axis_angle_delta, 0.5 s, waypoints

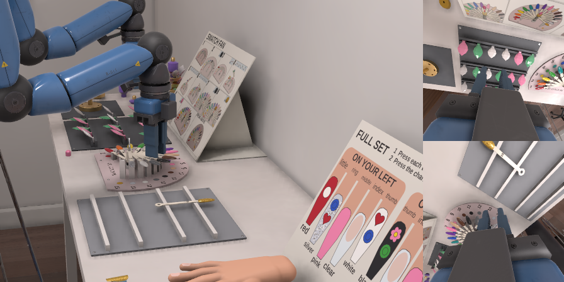R 435 -122 99, 0 0 -100, -72 -70 0, 20. L 472 375 134, 1 -1 -100, 0 -100 1, 31. Base. Camera 148 -1572 594, 26 92 -31, 96 -27 1

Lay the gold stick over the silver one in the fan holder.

right position: 3.1 -9.7 -3.7; rotation: -0.01 0.00 1.00 42.6
left position: 0.1 0.0 0.0
base: 0.0 0.1 0.0
